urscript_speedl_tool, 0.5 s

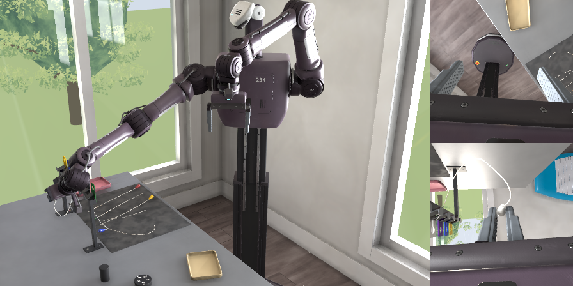R -579 813 1536, -61 59 53, -67 -1 -75, 13. L 44 544 1506, 0 100 0, -99 0 11, 110. Camera 1049, 0 37 93, 100 0 0

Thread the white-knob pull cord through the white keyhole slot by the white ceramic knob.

speedl(in_tool([-0.127, 0.088, -0.005, -0.58, 0.07, -0.40]), a=5) # right
rq_move(232) # right
speedl(in_tool([0.001, -0.001, 0.000, 0.00, 0.00, 0.00]), a=5) # left
rq_move(0) # left
